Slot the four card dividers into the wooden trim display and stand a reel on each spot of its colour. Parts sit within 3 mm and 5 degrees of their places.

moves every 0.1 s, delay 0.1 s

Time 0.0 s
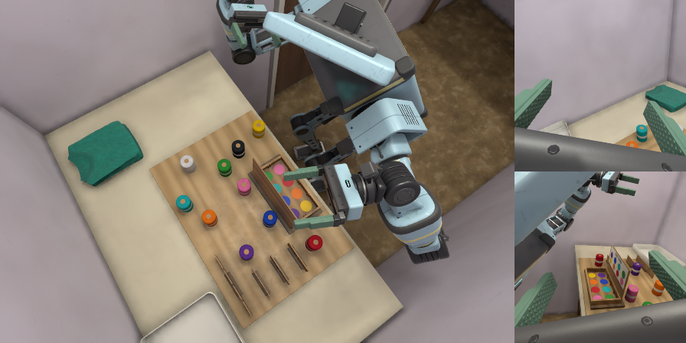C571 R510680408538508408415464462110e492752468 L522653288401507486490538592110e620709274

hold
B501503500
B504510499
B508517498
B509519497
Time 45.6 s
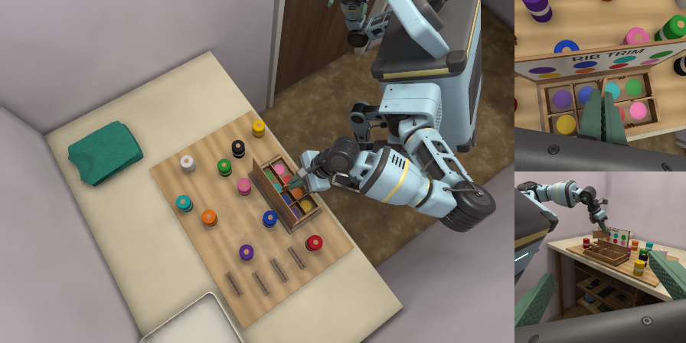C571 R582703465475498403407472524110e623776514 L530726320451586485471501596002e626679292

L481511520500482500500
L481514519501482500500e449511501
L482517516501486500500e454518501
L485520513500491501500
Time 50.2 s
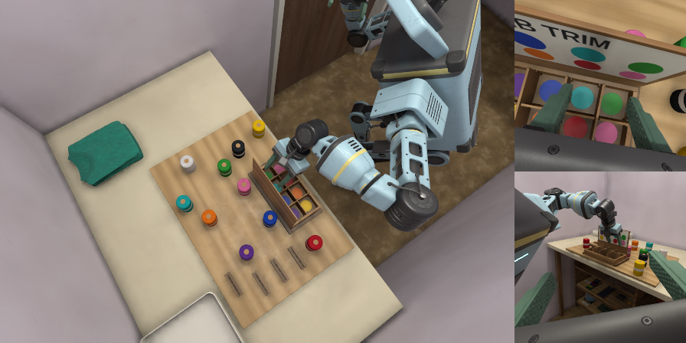C571 R582703466475498403407472524110e623776515 L522734328457586471445500584064e604682292

L511452480499505501500
L506457472499505501500e531493499
L498467463500506500500
L490478456500506500500
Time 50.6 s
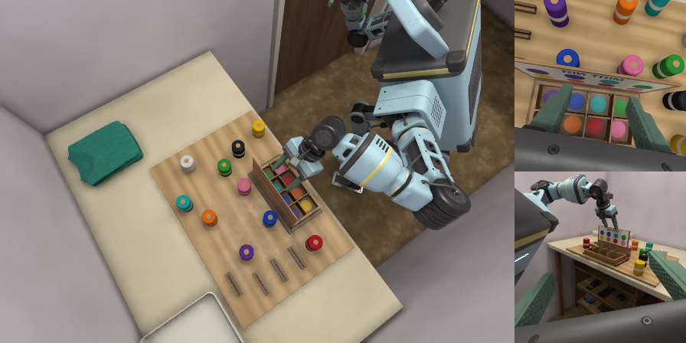C571 R582703466475498403407472524110e623776515 L524715316453585475453500588064e617678292

L483490453499506501500
L478502453499506501500
L475511454499506500500
L474519456499506501500
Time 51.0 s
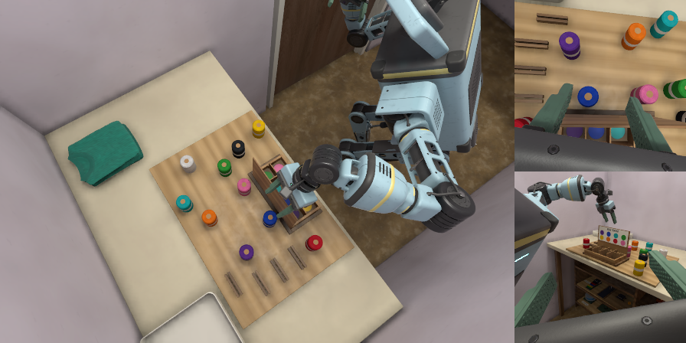C571 R582703466475498403407472524110e623776515 L516714295451584479461500592064e618681291

L475525459499506501500
L477530463499506501500
L478534467499506501500
L481535471499505501500
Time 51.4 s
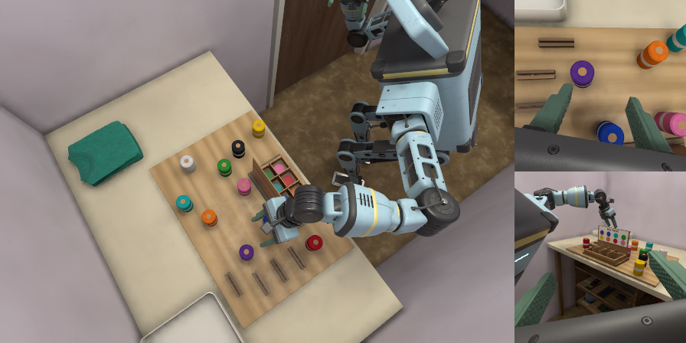C571 R582703466475498403407472524110e623776515 L506727278448584483470501595064e612687289

L486532479
L491527487500501500500
L495519494500501500500e495508499
L498512498e499506499
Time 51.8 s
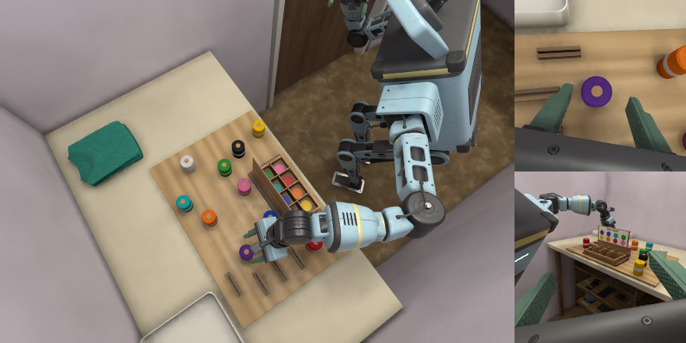C571 R582703466475498403407472524110e623776515 L502738272447583485473500596064e608692289

L500505499
hold
hold
L497504499
L494508497
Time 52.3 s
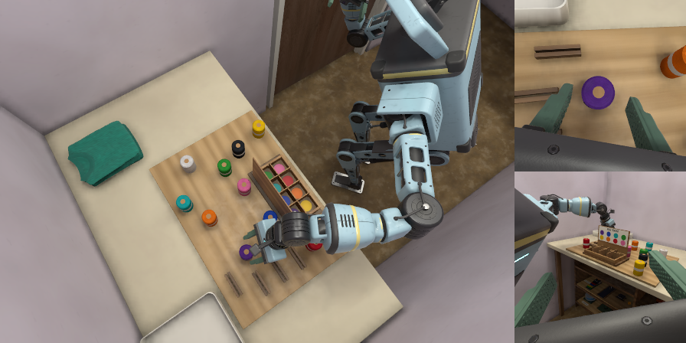C571 R582703466475498403407472524110e623776515 L502740271447583484473501596064e608693289

L495514498
L498518499
L500515500
L500510500
